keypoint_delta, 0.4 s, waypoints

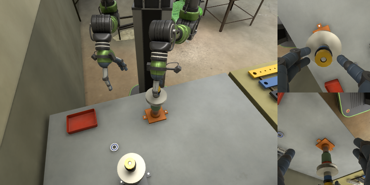R -133 553 534, 29 95 -12, 41 0 91, 117, tips 0 -68 146, 12 66 147, -12 66 147. L 48 545 454, 0 100 0, -21 0 -98, 52, tips 0 35 146, 12 -34 146, -12 -35 147. Base. Camera 776, -4 78 62, 100 6 0

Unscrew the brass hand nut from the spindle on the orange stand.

R500500500498500496502500504t500500500i500500500m500500500 L501501500501499510497499489t500492500i500508500m500509500 B500500500
